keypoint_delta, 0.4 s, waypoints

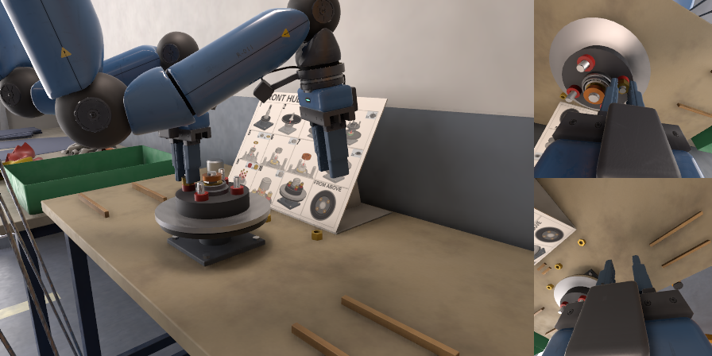R 99 155 632, 15 99 4, 27 0 -96, 34. L -157 203 775, 0 100 0, -78 0 63, 20. Base. Camera 341, -1 26 96, 100 2 0

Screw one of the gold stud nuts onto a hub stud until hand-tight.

R500500500 L500499499517501489483501512 B500500500
